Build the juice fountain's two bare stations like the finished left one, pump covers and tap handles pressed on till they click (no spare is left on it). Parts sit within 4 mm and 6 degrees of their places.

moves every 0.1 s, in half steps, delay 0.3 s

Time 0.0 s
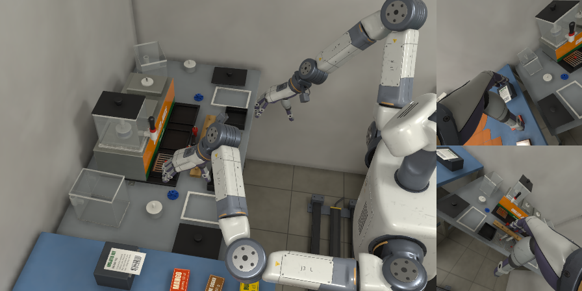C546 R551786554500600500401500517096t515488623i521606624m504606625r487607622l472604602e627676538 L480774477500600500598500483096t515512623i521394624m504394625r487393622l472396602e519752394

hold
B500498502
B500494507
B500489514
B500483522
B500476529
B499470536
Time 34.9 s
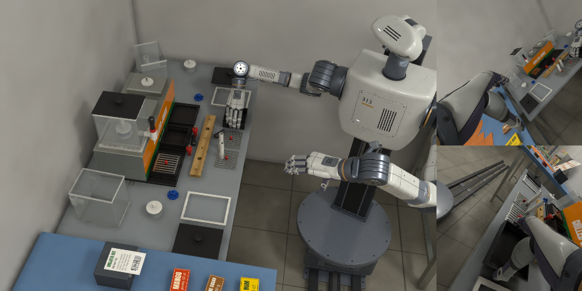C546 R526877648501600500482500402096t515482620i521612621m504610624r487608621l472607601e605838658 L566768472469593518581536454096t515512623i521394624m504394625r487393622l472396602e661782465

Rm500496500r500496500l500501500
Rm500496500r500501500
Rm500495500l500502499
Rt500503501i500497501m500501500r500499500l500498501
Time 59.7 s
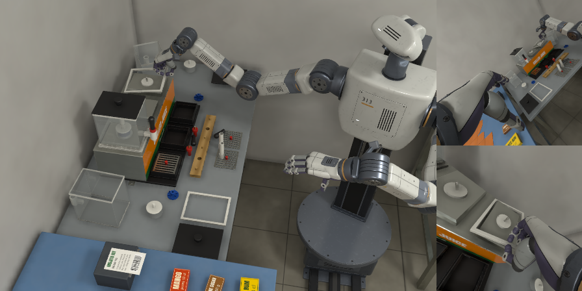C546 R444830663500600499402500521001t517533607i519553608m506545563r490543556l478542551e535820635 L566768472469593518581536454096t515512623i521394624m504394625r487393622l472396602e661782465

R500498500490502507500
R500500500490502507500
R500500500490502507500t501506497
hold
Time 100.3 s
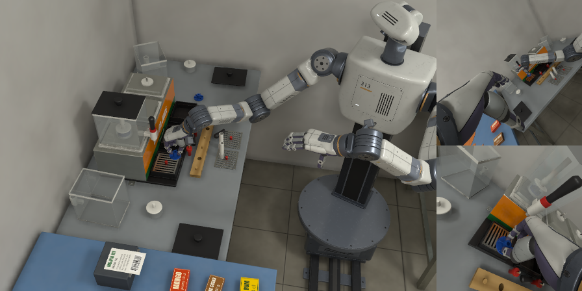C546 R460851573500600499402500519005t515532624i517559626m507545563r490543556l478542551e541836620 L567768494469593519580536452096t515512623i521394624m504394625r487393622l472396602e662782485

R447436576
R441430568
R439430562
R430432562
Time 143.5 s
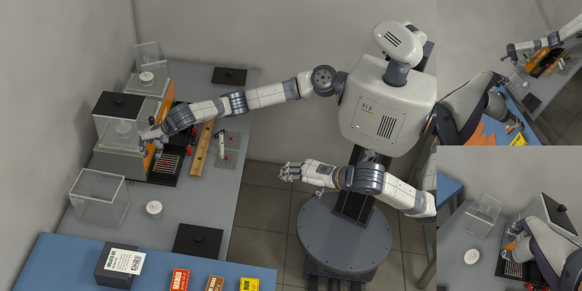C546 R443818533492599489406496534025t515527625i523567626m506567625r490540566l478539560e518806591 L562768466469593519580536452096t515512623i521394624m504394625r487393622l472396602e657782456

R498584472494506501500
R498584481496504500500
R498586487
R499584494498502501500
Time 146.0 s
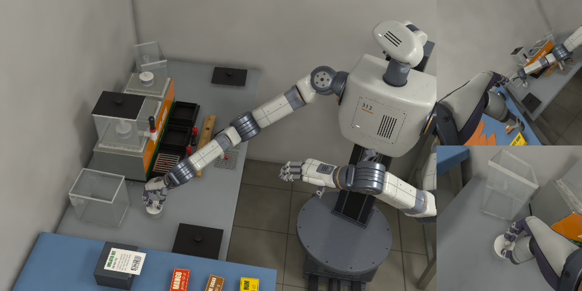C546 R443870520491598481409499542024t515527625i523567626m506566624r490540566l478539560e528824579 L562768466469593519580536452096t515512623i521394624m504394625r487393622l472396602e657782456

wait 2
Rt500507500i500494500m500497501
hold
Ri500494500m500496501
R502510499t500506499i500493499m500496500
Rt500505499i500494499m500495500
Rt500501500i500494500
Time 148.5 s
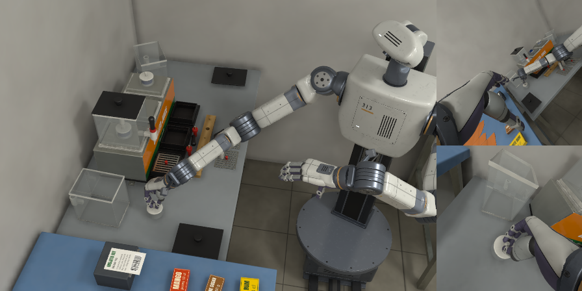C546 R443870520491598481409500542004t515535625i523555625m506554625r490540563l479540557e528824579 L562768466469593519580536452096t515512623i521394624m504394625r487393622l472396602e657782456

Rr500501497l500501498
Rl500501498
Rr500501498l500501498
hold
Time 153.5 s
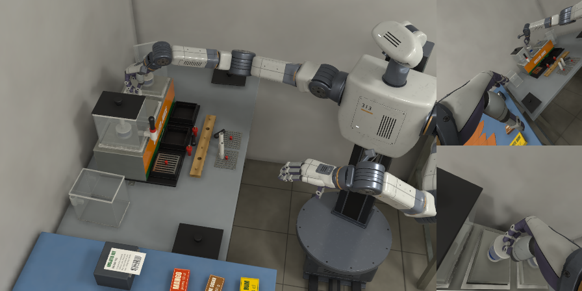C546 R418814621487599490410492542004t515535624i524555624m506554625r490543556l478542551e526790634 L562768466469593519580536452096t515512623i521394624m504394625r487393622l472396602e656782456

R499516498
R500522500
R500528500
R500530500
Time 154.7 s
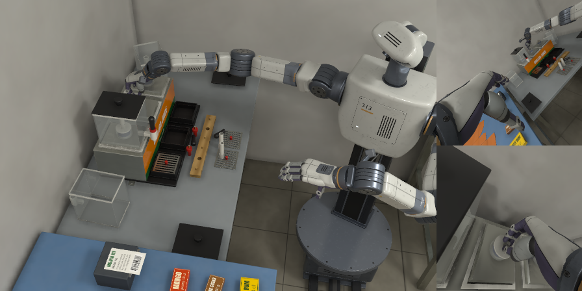C546 R418824621490599494409494542004t515535624i524555624m506554625r490543556l478542551e525790633 L562768466469593519580536452096t515512623i521394624m504394625r487393622l472396602e656782456

hold
R500508500t502516494i498491496m500491495
R500516500t502518494
R498522501e501498502
R498530501
R498536501
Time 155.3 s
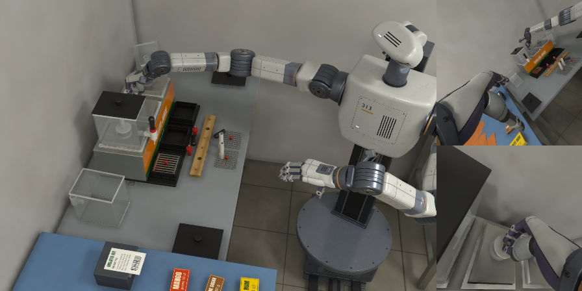C546 R418824620490599494409494542003t515536624i523554624m506554624r490543556l478542551e525790633 L562768466469593519580536452096t515512623i521394624m504394625r487393622l472396602e656782456

R498544501
R496546502t502520492i499493497m499492496
hold
hold
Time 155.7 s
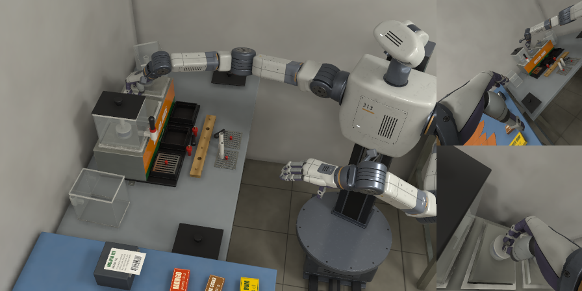C546 R418824620489599494409493541003t516536624i523555624m507554624r490543556l478542551e525789634 L563768466469593519580536452096t515512623i521394624m504394625r487393622l472396602e657782456

hold
hold
R495536503t502516495i499493498m500492497
R496526502t501512496i499495498m500493498
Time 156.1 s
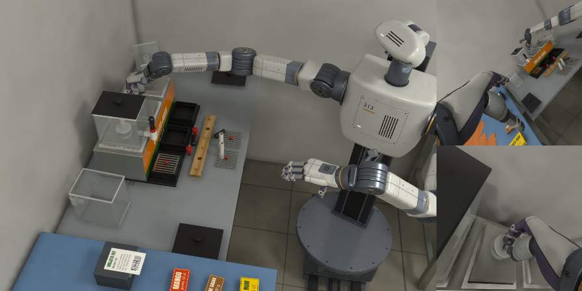C546 R419824620489599494409492541003t515538623i523556624m506555624r490543556l478542551e525789634 L563768466469593519580536452096t515512623i521394624m504394625r487393622l472396602e657782456

R496516500t501510497i499496499m500495498
R496508500t500508498i499497499m500496499
R496500500t500507498
R497494499t500506498i499498499m500497499r500500501
R497492499t500506498m500498499r500499501l501499501
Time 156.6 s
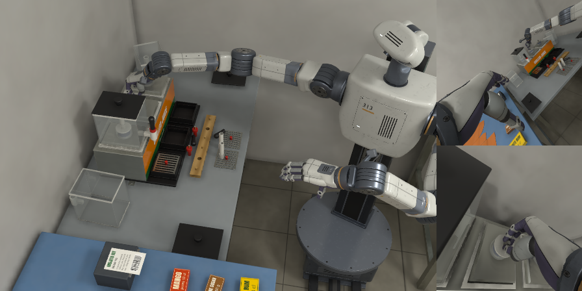C546 R418824621490599494409493542003t516537624i524556625m506555625r490543556l478542551e525789634 L563768466469593519580536452096t515512623i521394624m504394625r487393622l472396602e657782456

Rt501506498i500499500r500499502
R500492500r500499502l501499502
Rt501506499i500499500m500499500
Rr500500502
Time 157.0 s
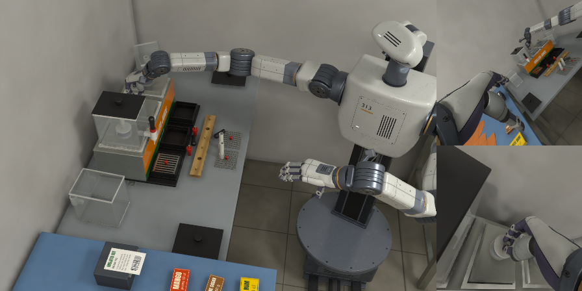C546 R418824621491599494409494542004t515536624i523556625m506555625r490543556l478542551e525789633 L562768466469593519580536452096t515512623i521394624m504394625r487393622l472396602e657782456

R499494498t500505499l500500501
hold
Ri500499500r500499501
hold
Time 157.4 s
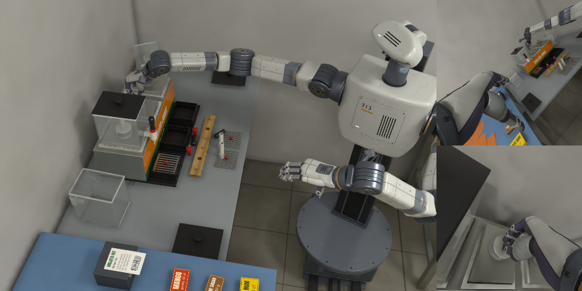C546 R418824621491599494409494542005t515535625i524556625m507555625r490542558l479541553e525789634 L562768466469593519580536452096t515512623i521394624m504394625r487393622l472396602e657782456

R500498500t500503499m500499500
R500500500t500501500i500500499m500499500r500501499
R501492502t500498500i500502500m500502500
R501474502t500496500i500505500m500505500
R508464498t500490499i500511500m500513499r500500502l500499501
R518470496t500489499i500512500m500514499l500500502
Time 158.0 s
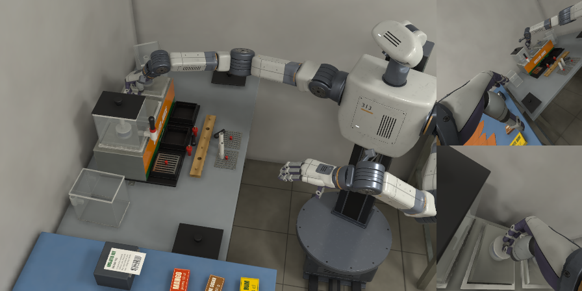C546 R418823621490599494409494542006t515534625i524556625m507555626r490542559l478541554e525789634 L562768466469593519580536452096t515512623i521394624m504394625r487393622l472396602e657782456

R536482492t500492500m500510500l500500502
R559486490499500498500t500497500r500500502l500500502
R580492487
R592500488r500500502l500500502e543578526
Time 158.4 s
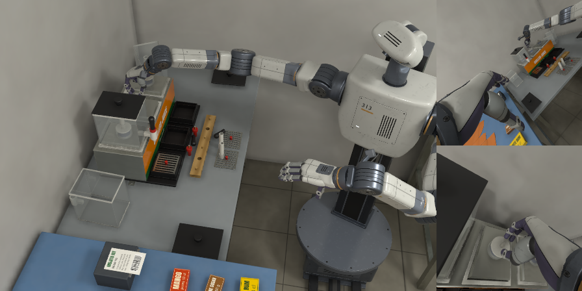C546 R420817620490599494409494542028t515525624i524567625m507568625r490542561l478540555e525789634 L562768466469593519580536452096t515512623i521394624m504394625r487393622l472396602e657782456

R598518487499500498500r500500502e550576527
R598536487496500497500
R597552485495500498500l500500501
R601562483495500498500r500499501
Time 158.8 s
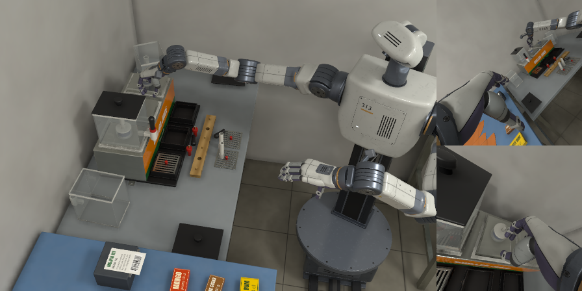C546 R436816618490599493409494542032t515523624i524570625m507570625r490542563l478540557e532804637 L562768466469593519580536452096t515512623i521394624m504394625r487393622l472396602e657782456

R602564483495500498500e577576517
R604564482495500498500l501499501e581568517
R603564484495500498500r500499501
R603566484494500496500
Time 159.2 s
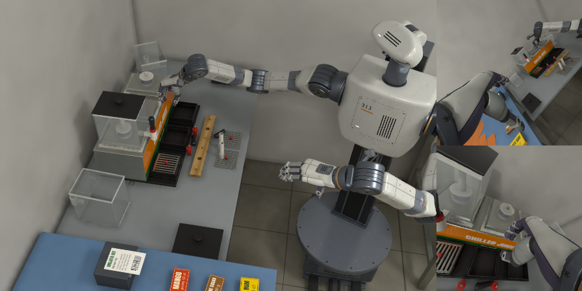C546 R455826615490599490410495542032t515523624i524570625m507570625r490541564l478540558e544820641 L562768466469593519580536452096t515512623i521394624m504394625r487393622l472396602e656782456

R602566483494498496500
R602564483495498498500
R604564482493498499500e608542504
R603562484495500498500e614534502
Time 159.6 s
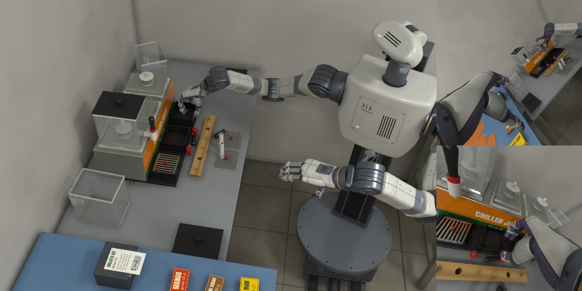C546 R476838611491599487410497543032t515523624i524570625m507570625r490540566l479539559e561833644 L562768466469593519580536452096t515512623i521394624m504394625r487393622l472396602e656782456

R592556485495500498500e606524499
R578548487495500498500
R551532491
R527518496
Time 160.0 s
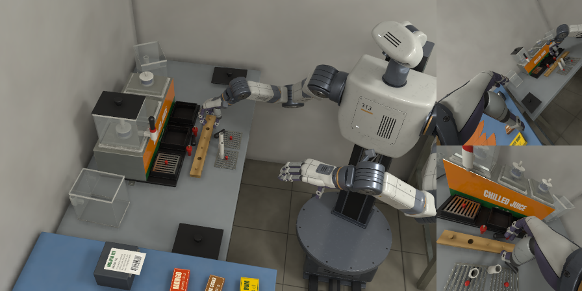C546 R496850608491598483410499543032t515523624i524570625m507570625r490540566l479539559e583842644 L562768466469593519580536452096t515512623i521394624m504394625r487393622l472396602e656782456

R510508498
hold
hold
hold
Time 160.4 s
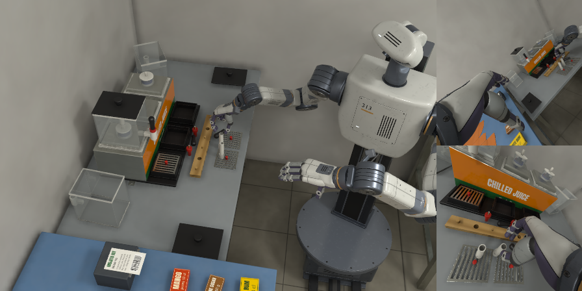C546 R505856606491598481410500543032t515523624i524570625m507570625r490540566l479539559e597845643 L562768466469593519580536452096t515512623i521394624m504394625r487393622l472396602e656782456

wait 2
R501520497
R505542496
R503558496498500501500
R502560499e531504492
R500560500e523494507
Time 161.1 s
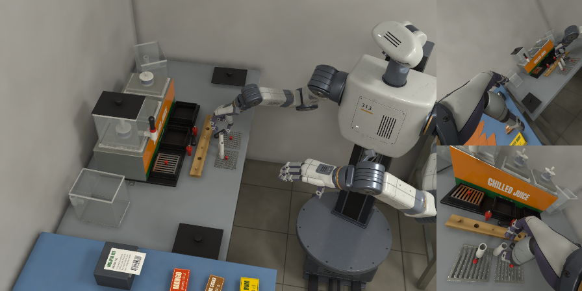C546 R506857606492598481410500543032t515523624i524570625m507570625r490540566l479539559e598845643 L562768466469593519580536452096t515512623i521394624m504394625r487393622l472396602e657782456

R500554500e516484519
R500538500e508486516
R500518500e503494507
Re502500499
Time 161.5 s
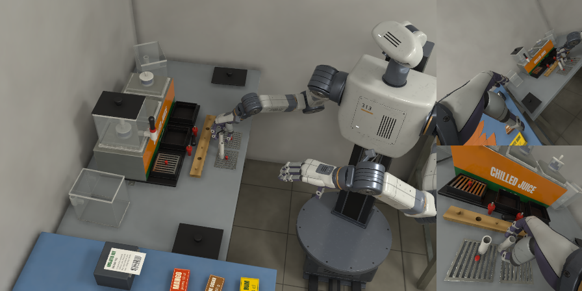C546 R506869605491598480410500543032t515523624i524570625m507570625r490540566l479539559e604846642 L562768466469593519580536452096t515512623i521394624m504394625r487393622l472396602e656782456

hold
R500500500
hold
hold
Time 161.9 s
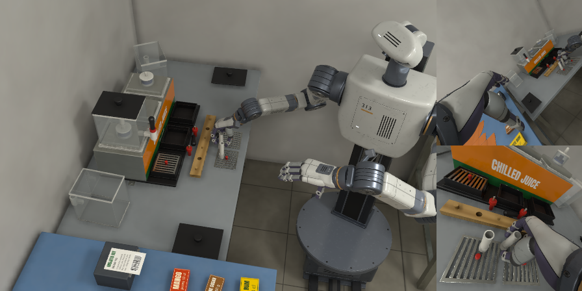C546 R506874605491598481409500543032t515523624i524570625m507570625r490540566l479539559e605844644 L562768466469593519580536452096t515512623i521394624m504394625r487393622l472396602e656782456

hold
Rt500505500i500496500m500495500
hold
Rt500505500i500496500m500495500
Rt500504500i500496500m500494500
Rt500504500i500496500m500495500
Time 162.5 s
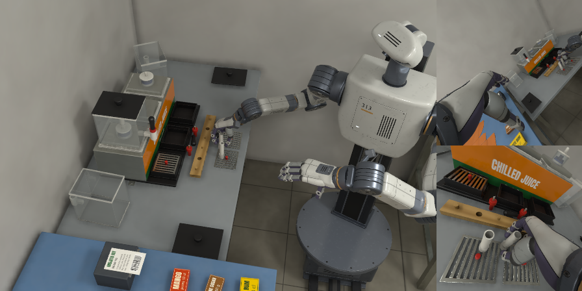C546 R506874605491598480410500543028t515525624i524568625m507568626r490540566l479539559e605844643 L562768466469593519580536452096t515512623i521394624m504394625r487393622l472396602e656782456

Rt500504500i500496500m500494500
Rt500504500i500496500m500494500
Rt500504500i500496500m500494500
Rt500499500i500496500m500499499
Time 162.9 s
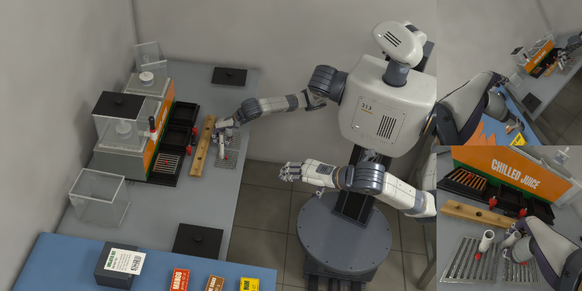C546 R506874605491598480410500543017t515531624i524563625m507562626r490540566l479539559e605844643 L562768466469593519580536452096t515512623i521394624m504394625r487393622l472396602e657782456

Ri500495500
Ri500495500
Rt500504499i499500500m500498500
Rt501509498i499499499m499496499r500500499l500500499
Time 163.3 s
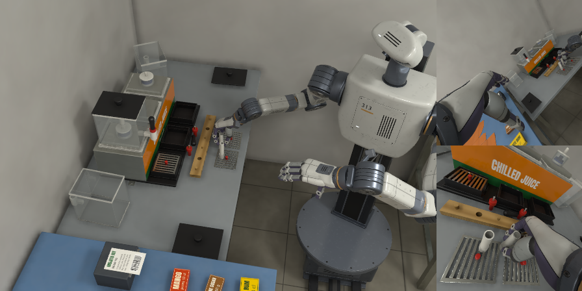C546 R506874605491598480410500543013t515531625i524559625m507559626r490540566l479539559e605844643 L562768466469593519580536452096t515512623i521394624m504394625r487393622l472396602e657782456

Rt501510498r500500497l500500497
R500492500i500497499
R500478500i499495498m500495498r500500497
R500466500t501508498i499494498r500500497l501501498
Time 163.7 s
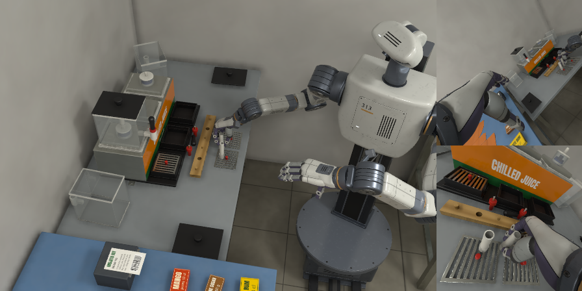C546 R506874605491598480410500543012t515532624i524558626m506558626r490540565l479539559e605844643 L562768466469593519580536452096t515512623i521394624m504394625r487393622l472396602e657782456

R500466500l501501498
R500474500r500500497l501501498
Rr500500497l500500498
hold
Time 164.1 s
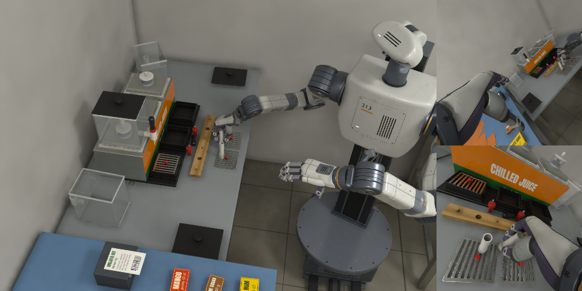C546 R506869606491598481410500543010t515533624i524558625m506558625r490540561l479540556e604844644 L562768466469593519580536452096t515512623i521394624m504394625r487393622l472396602e656782456

Rr499501498l500500498
hold
R498496501
R487484510502502499500t500509497r500501499l500501499
R472470524
R455454541504506498500
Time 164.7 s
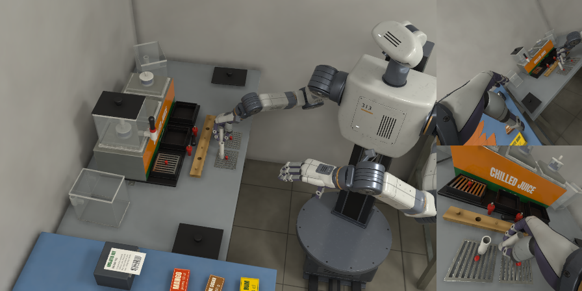C546 R506867606491598481410500543010t515533625i524558625m506558625r490541558l479541552e602844645 L562768466469593519580536452096t515512623i521394624m504394625r487393622l472396602e656782456

R445440552504508500500t501508498m500495497r500501499l500501499
R438432556506508499500e427472523
R433432558506508499500e425466524
R430434558506510499500e423464519
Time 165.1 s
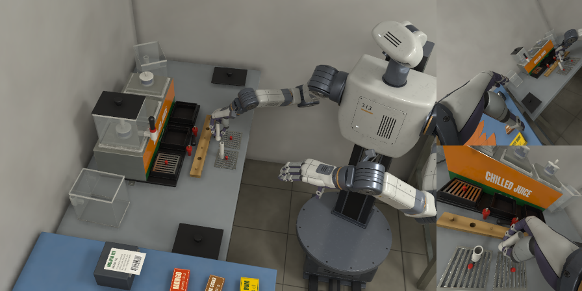C546 R501862610491598482410500544010t514533624i524558625m506558626r490542557l478541552e597842647 L562768466469593519580536452096t515512623i521394624m504394625r487393622l472396602e656782456

R428436558504510500500e425464514
R425436556504508500500e426460511
R422438555504508500500e426456508
R419440554506508499500
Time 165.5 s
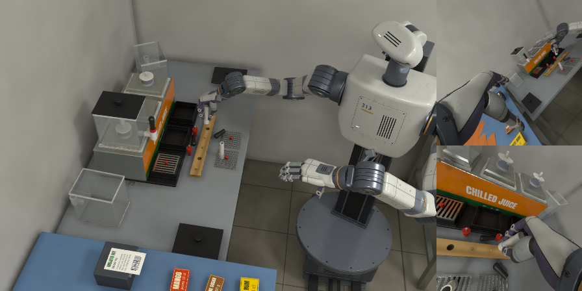C546 R488849622491599486413499549010t514532624i524558625m506558625r490542556l478542551e582836651 L562768466469593519580536452096t515512623i521394624m504394625r487393622l472396602e657782456

R419444554507508501500
R417446553505508502500t502510497r500501500
R414448552505508502500t502512497i499494498m499494498
R411448551504508500500t502513496m499493497e430440491
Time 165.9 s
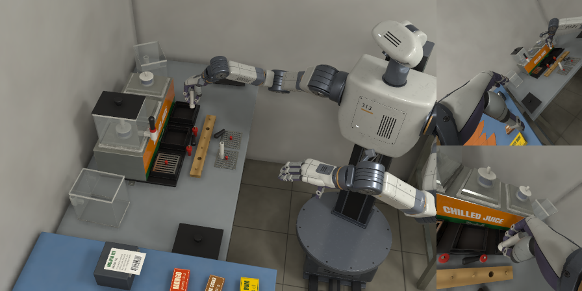C546 R473836633491599489416498554010t514532624i524558625m506558625r490542556l478542551e567827652 L562768466469593519580536452096t515512623i521394624m504394625r487393622l472396602e657782456

R412450548504506500500e430434489
R410452547504506500500e432430483
R410454547505506502500i498493498e432428477
R410454547505506502500e433422470
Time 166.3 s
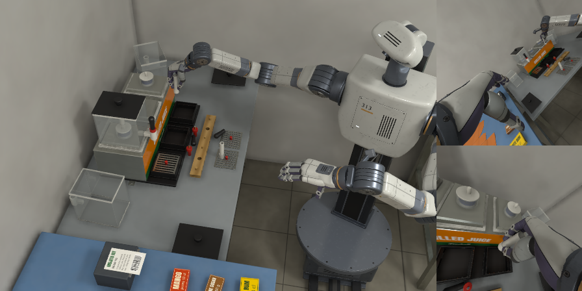C546 R456826644491599493419497558009t515533624i524558625m506557625r490543556l478542551e552817651 L562768466469593519580536452096t515512623i521394624m504394625r487393622l472396602e657782456

R413456546505506502500e436418464
R424460540505506502500
R442472532
R464490522503504501500
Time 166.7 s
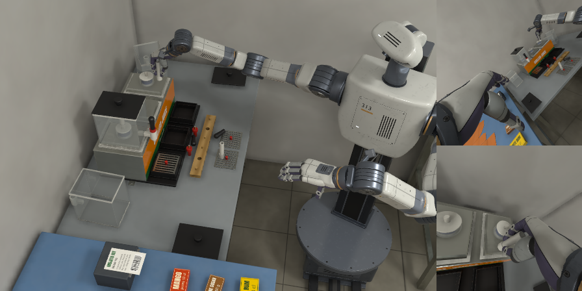C546 R438816653491599495421496561009t515534624i524558626m506557625r490543556l478542551e538802647 L562768466469593519580536452096t515512623i521394624m504394625r487393622l472396602e657782456

R481506511
R494514505t501509497m500495497
R496512502t501507499i498494498m501496498
Rt501507498
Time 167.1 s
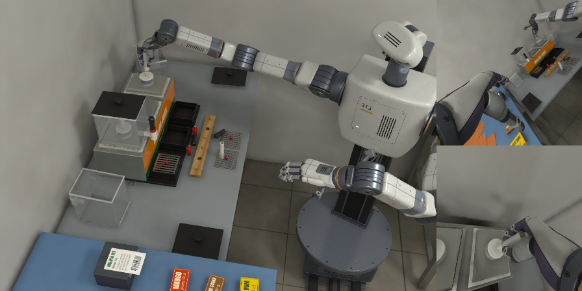C546 R426810660491600498423495563009t515534624i524558626m505557625r490543556l478542551e529788639 L562768466469593519580536452096t515512623i521394624m504394625r487393622l472396602e657782456

hold
Rt501509498i499495498
hold
hold
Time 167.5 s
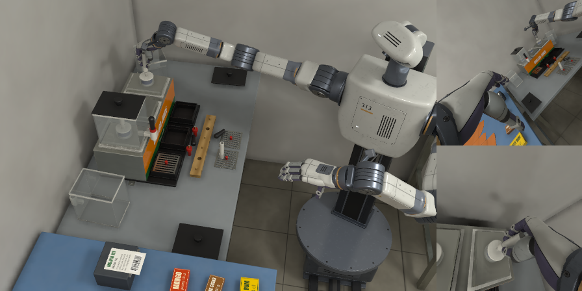C546 R425813660491600498423494564010t515532625i523558626m506557625r490543556l478542551e529788639 L562768466469593519580536452096t515512623i521394624m504394625r487393622l472396602e656782456

R500504500504500498500
R500508500510500498500
R499508498512500497500
R501510497512500497500
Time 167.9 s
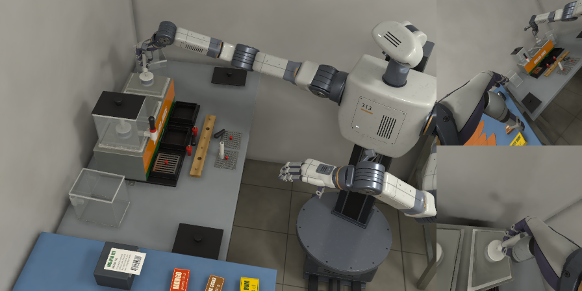C546 R425812660491600498423494564010t515532625i523558625m507557625r490543556l478542551e529788639 L562768466469593519580536452096t515512623i521394624m504394625r487393622l472396602e656782456

R501514497
R500520500
R500516500
hold
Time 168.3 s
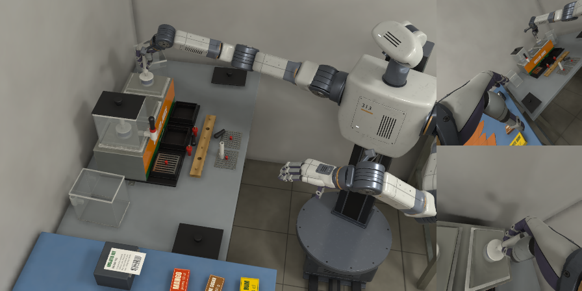C546 R425814660493600505423491563010t515532625i523558625m507557625r490543556l478542551e529788639 L562768466469593519580536452096t515512623i521394624m504394625r487393622l472396602e656782456

R500506500499500498500t502511497
Rt502512497i499494498m499494498
Rt502513496i499493497m499494497
hold
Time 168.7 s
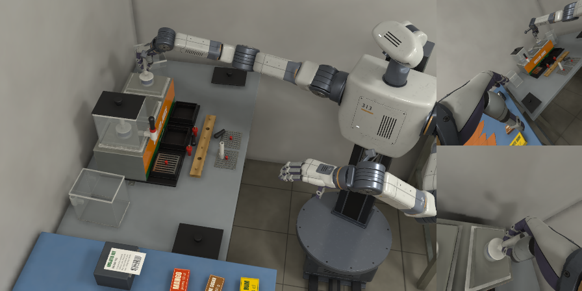C546 R425816660493600506423490563010t515532625i523558625m507557625r490543556l478542551e529789639 L562768466469593519580536452096t515512623i521394624m504394625r487393622l472396602e656782456

R498508501t503518494i498491497m500491496
R499516503t503519493i498490496m500491495
R499524503
R499532503m499490495
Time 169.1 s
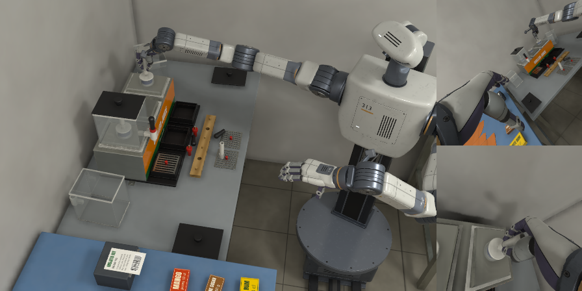C546 R425816660493600506423491563009t515533625i524557625m506557625r490543556l478542551e529788639 L562768466469593519580536452096t515512623i521394624m504394625r487393622l472396602e656782456

R499534503
R499538503
R499536503
hold
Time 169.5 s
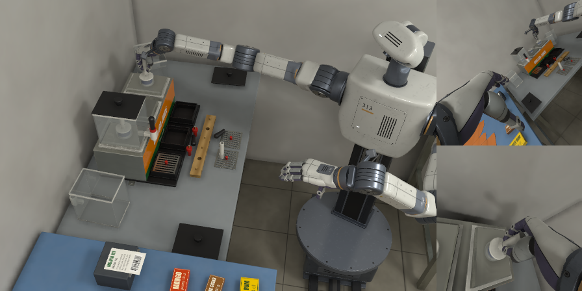C546 R425818660493600506423490563009t514534624i524558625m506558625r490543556l478542551e529789639 L562768466469593519580536452096t515512623i521394624m504394625r487393622l472396602e656782456

R500522504
hold
hold
R498528505
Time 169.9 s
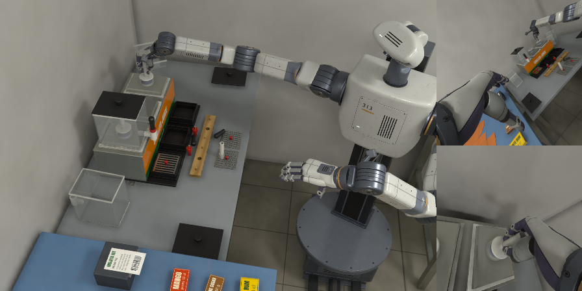C546 R425820660492600506423490563008t514534624i524558625m506558625r490543556l478542551e529790640 L563768466469593519580536452096t515512623i521394624m504394625r487393622l472396602e656782456

R496534506
Rt503519494i498491497m500490496
R496534506
hold
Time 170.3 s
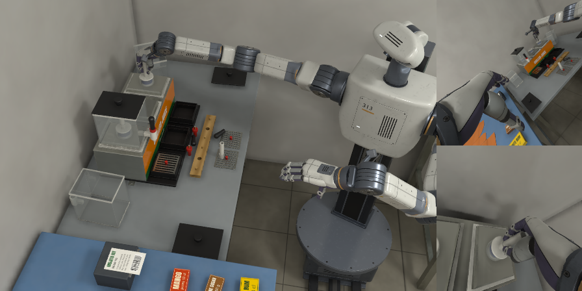C546 R425821660492599506423490563008t514534624i524558625m506558625r490543556l478542551e529790640 L563768465469593519580536452096t515512623i521394624m504394625r487393622l472396602e656782456

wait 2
R498526505499500498500t502509497i499495499m500495498
R500518504t500499500i500499500m500499500
R499510503t500498500i500502500m500502500
R501500502500500500500t500496500i500504500m500504500
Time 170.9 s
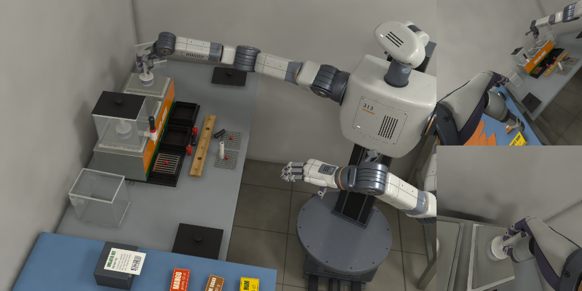C546 R425821660492599506423490563008t513535624i524558625m506558625r490543556l478542551e529790639 L563768465469593519580536452096t515512623i521394624m504394625r487393622l472396602e656782456

R502478499t500490500i500511500m500512500r500499502l500499501
R500452500t501488501i500512500m500512500r500500504l501498505
R499424498t501492501i499508500m500508500r500499504l500499503
R502416499t501498501i499502500m500502500r500497504l501498505
